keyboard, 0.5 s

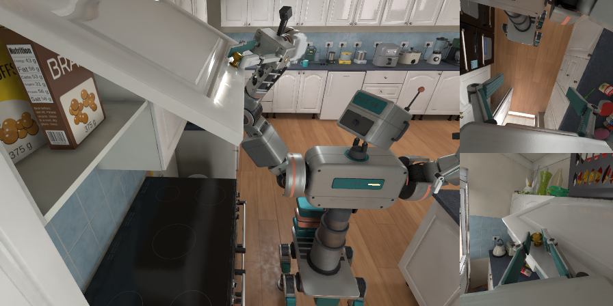R 21 130 600, -59 -6 -81, -71 -43 55, 28. L 749 581 654, 0 100 0, 100 0 -5, 144. Camera 1954, -1 54 84, 100 1 0

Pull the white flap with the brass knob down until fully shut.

R> a17 f30 w1 i1 e1 j5 x28
